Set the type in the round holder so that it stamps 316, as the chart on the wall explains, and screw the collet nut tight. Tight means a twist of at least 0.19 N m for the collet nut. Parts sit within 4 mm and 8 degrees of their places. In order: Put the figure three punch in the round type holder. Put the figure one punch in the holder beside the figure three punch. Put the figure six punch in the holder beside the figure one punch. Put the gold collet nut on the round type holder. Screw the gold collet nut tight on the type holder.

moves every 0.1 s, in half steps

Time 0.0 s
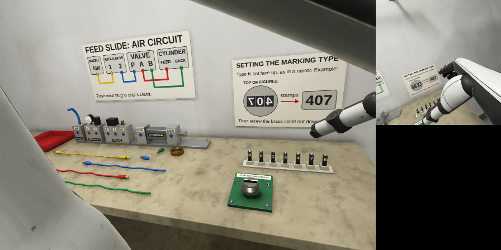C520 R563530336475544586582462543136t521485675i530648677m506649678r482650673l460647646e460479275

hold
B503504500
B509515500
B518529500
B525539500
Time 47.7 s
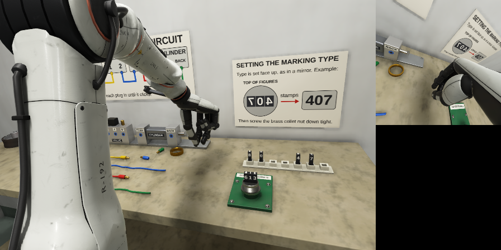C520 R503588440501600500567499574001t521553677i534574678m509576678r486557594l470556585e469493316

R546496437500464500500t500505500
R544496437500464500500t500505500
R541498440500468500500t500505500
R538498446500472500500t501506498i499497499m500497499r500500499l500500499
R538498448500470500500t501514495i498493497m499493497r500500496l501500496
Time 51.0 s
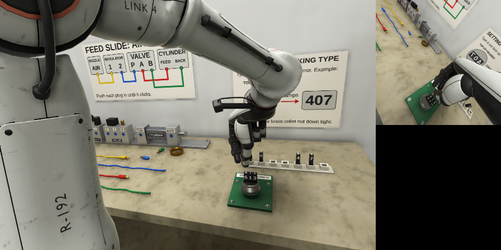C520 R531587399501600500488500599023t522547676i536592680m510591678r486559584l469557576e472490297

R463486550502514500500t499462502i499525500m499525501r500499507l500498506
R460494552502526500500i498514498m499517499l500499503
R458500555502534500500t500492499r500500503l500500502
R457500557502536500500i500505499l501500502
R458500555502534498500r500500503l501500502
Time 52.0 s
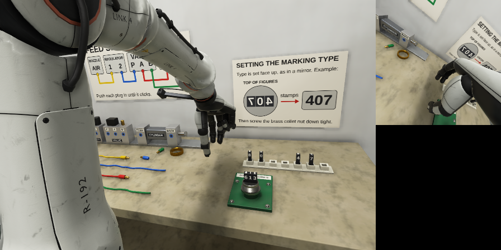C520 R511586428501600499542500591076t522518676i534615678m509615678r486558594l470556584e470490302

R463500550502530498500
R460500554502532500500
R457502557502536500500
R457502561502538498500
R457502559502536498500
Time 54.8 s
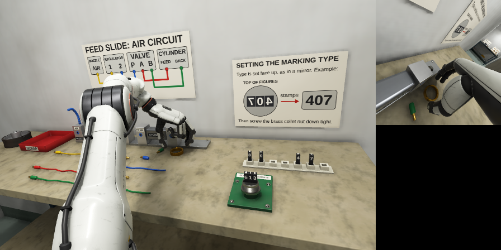C520 R477604478501600500600499510076t522518676i534615678m509615678r486558594l470556584e456533367

R503510496
R503522496t500502500i500498500m500498500
R502528498t500504500r500500499
R500524498t500502500r500499500
R500520498t500504500i500498500m500498499r500500499
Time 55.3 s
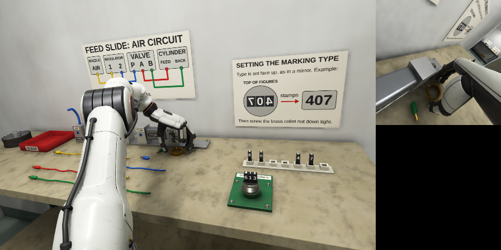C520 R477610478501600500600499510072t522520677i534613678m509614678r486557593l470556584e456534367

R500516498t500499500i500499500m500499500r500500501
hold
R503504496t500498500i500501500m500501500
hold
Rt500502500i500497500m500497500
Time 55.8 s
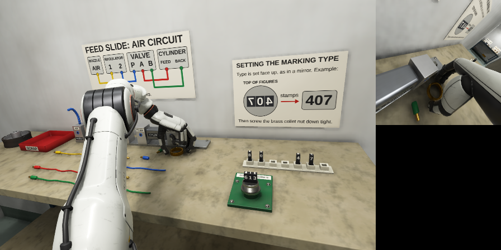C520 R477612478501600500600499510071t522521676i534613678m509613678r486557594l470556585e456534367

Rt500504500i500495500m500495500
hold
Rt500504500i500495500m500495500
Rt500504500i500495500m500495500
Rt500504500i500495500m500495500
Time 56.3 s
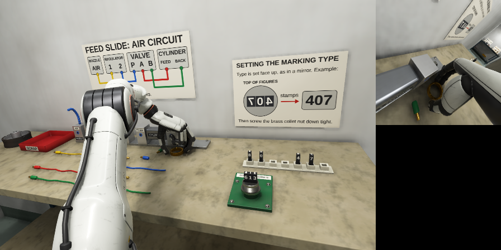C520 R477612478501600500600499510063t522522676i534607678m509607678r486557594l470556585e456534367

Rt500505500i500495500m500495500
Ri500495500m500495500
Rt500505500i500495500m500495500
Rt500506500i500495500m500495500
Rt500501500i499500500m500495500
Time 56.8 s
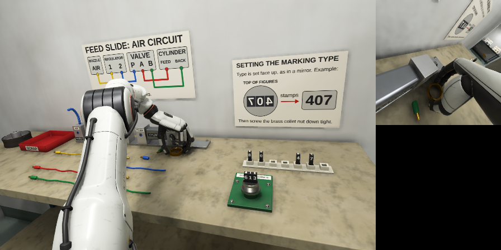C520 R477611478500600500600500510054t521523677i534599678m509599678r486557594l470556585e456534367

Rt500507499i499498499m500498499r500500499
R503502496t501516498i499494499m500495498r500500496l500500497
Rt501525496i499490498m500492497l501500496
R503500496t501525496i499490498m500491497r500500496
Rt502525495i499488497m500489496r500500496l501501496
Rr500500496
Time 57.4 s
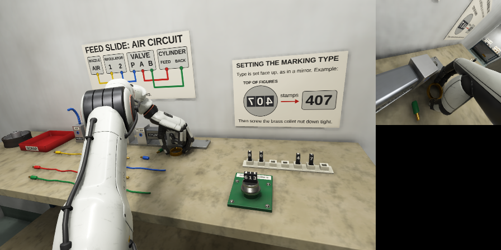C520 R477611478501600500600499510051t521526676i534598678m509598678r486557589l470556580e456534367

Rr500501496l501501497
R503498496t502524496r500501496l500501497
R503486496
R502468498r500501496l500501497
R500442498
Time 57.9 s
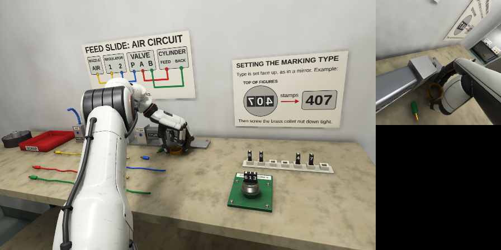C520 R477609478501600500600499510050t521526677i534598678m509598677r486558583l470558575e456533367

R501426496r499501497l500501497
R506418489
R513424482500498500500r499502498
R521440471500486500500
R529462462500476500500
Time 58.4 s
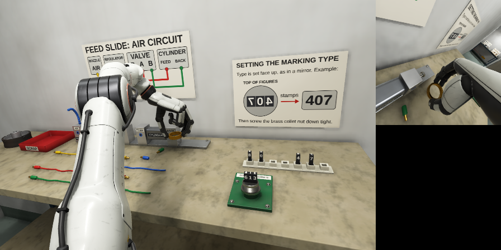C520 R479590475501600500599499514050t521526677i534598678m509598677r485560580l469559572e458525362

R535478451500470500500
R538488446500466500500
R541492440500464500500
R544494437500466500500
R546496433500466500500
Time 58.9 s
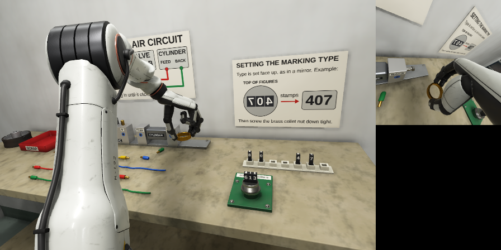C520 R488588462501600500591499541050t521526677i534598678m509598677r485560580l469559572e464504339

R546496433502464500500
R546496435502464500500
R544496437500466500500
R544496437500466500500
R546496435500466500500t503525496m499489497r500501499
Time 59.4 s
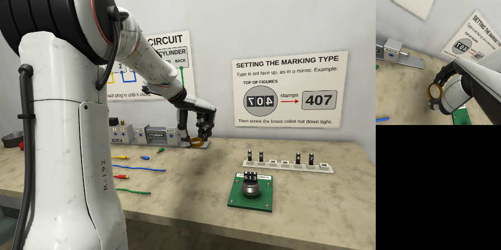C520 R500588445501600501572499569050t521526677i534598678m509598677r485560580l469559572e469493317

R546496435500466500500
R546496435500464500500
R543496439500466502500
R541496442500470502500
R538498446500472500500
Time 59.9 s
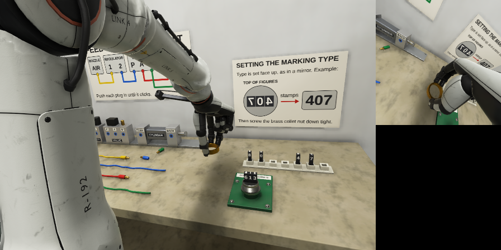C520 R512588427500600501543499590050t522526677i534598678m508598678r486561579l469559572e470490301

R538498448498472500500
R535498449498472500500
R536498447498470500500
R536498447500470500500
R540498446500468502500
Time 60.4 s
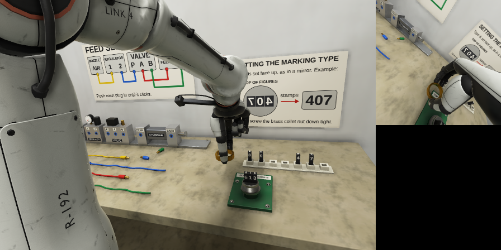C520 R522587413501600502517498599050t522526677i534598678m508598678r486561579l469559572e469490296

R543500441498466502500
R543498441498466502500
R536498445498470502500
R530502455498478502500
R527506462498488500500
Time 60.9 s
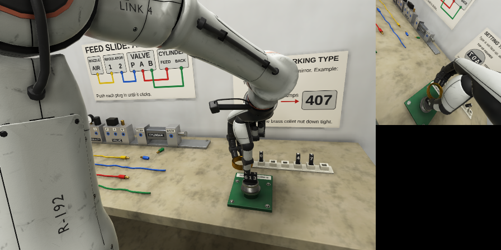C520 R532587398500600502489498599050t522526677i534598678m508598678r486561579l469559572e471490296

R522508467
R514508476
R509504485
hold
hold
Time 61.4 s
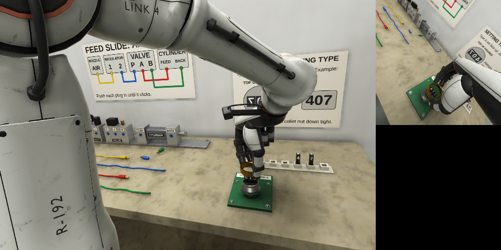C520 R536589393500600502487498599050t522526677i534598678m508598678r486561579l469559572e472490296

R500500498498500500500
R500500498
R500500500
R498508502
R497518504
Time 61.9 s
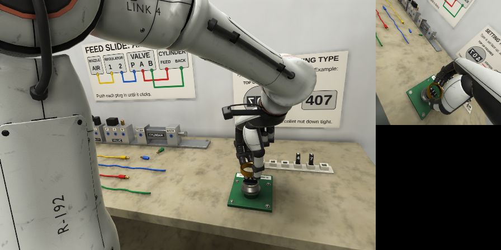C520 R536589393500600501487499599050t522526677i534598678m508598678r486561579l469559572e472490297

R500530502
R500534500
R500530498
R498524498
R500520498
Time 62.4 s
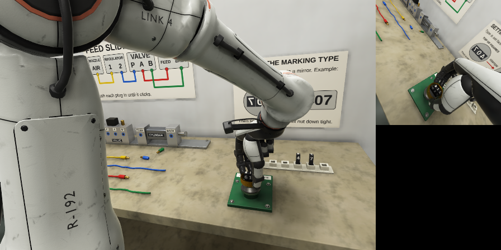C520 R536598393500600501487499599050t522526677i534598678m508598678r486561579l469559572e475490299

R498518500
R500516498
R500514498
Rt502524495i498487497
hold
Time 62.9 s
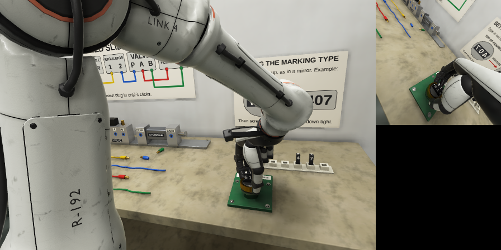C520 R536602393500600501487499599050t523527677i534599678m508598678r486561579l469559572e476491300

hold
R502502498500504498500
R503500496500514498500t501522496m501490497
R503500496500534500500
R505500497500548500500t500520496
R503500496500546498500i497487497
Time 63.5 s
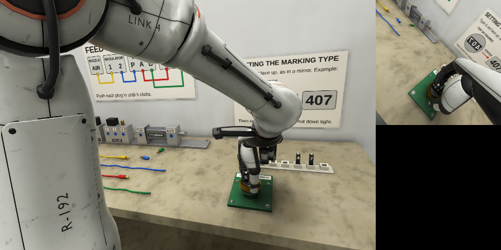C520 R536602393500600500510500600050t523527677i534599678m509598678r486561579l469559572e472490297

R503500496500538498500
R503500496500534498500
R503500496500532498500
R503500496500532498500
R503502496500532498500
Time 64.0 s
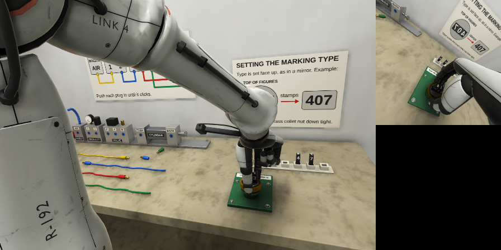C520 R536602393500600501541499591050t523527677i534599678m509598678r486561579l469559572e467490292

R503500496500530498500
R503500496498528498500
R503500496498528500500
R502500498500528500500
R503502496500528498500
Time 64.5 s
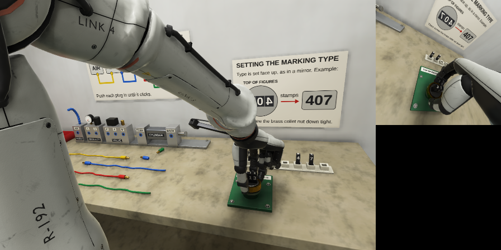C520 R536602393500600500565499576050t523526677i534599678m509598678r486561579l469559572e465490290

R501500496498528498500
R500500498498528500500t499520496i498488497m500492497
R503502496500530500500
R503502496500540498500
R501500496498550498500
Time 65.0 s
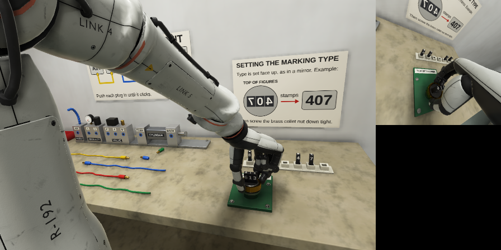C520 R537602393501600501584499554050t522526676i534598678m509597678r486561579l469559572e466490291

R503500496498554500500
R503500496498558500500
R501502496498572500500
R501502496498588500500t500521497i499490498
R501502496498598500500
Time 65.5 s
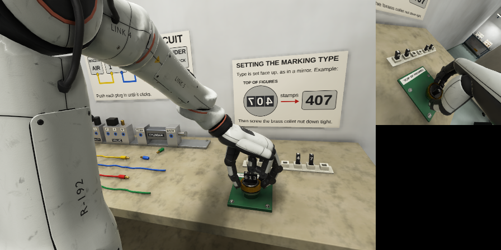C520 R537602392501600500600499501051t522525676i534598678m510597677r486561579l469559572e470491303

R501502496498604502500
R501502496498606502500
R498502498498604502500t503522496m499493498
R498502498497604504500
R498502498497604504500t505523496
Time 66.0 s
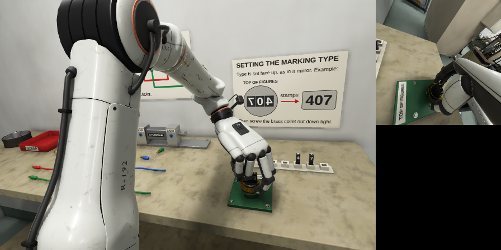C520 R536602392501600500549499413050t519525676i534597678m509597678r486561579l469559572e480499329

R500502498499606504500
R500502498501606504500
R500502498501604504500t506522497i498491498m500492498
R500502500502602502500
R502502500502588502500
